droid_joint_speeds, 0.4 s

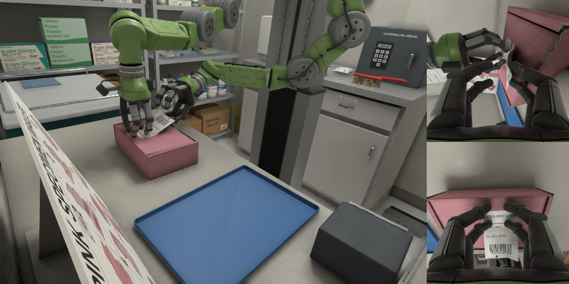R joints -21 38 27 30 141 118 -106, 615 14 966, -1 0 -100, -3 -100 0, 19, tips 18 -18 146, 18 17 146, -18 19 147, -18 -19 147. L joints -50 -26 53 65 86 81 -121, 523 5 1002, 91 27 -30, -29 -9 -95, 29, tips 18 29 145, 18 -16 143, -18 -16 143, -18 30 147. Torso joints 808. Base. Camera 884 654 1279, -58 -67 -46, -77 63 5

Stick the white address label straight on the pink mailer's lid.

[0.00, 0.00, 0.00, 0.00, 0.00, 0.00, 0.00, 0.83, 0.000, 0.000, 0.000, 0.000, 0.000, 0.000, 0.000, -0.002, 0.001, 0.000, 0.000, 0.000, -0.12, 0.07, 0.01, -0.08, -0.18, 0.37, -0.02, 0.91, 0.000, 0.001, 0.006, 0.000, -0.012, 0.012, 0.000, -0.011, 0.013, 0.000, 0.012, 0.010, 0.000, 0.000, 0.000, 0.000]
